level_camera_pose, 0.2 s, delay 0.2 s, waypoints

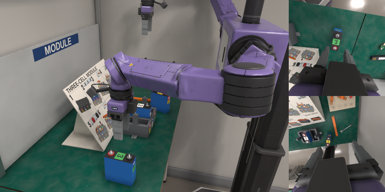R 20 225 1256, 0 100 0, 21 0 98, 94. L -60 423 613, 0 100 1, -28 1 -96, 46. Base. Camera 1435, 1 44 90, 100 -3 0
R505556564500600500521500598094 L485606403500600501472501404046 B500500500

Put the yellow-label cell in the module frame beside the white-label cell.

R505579554499600509538492592094 L485606404
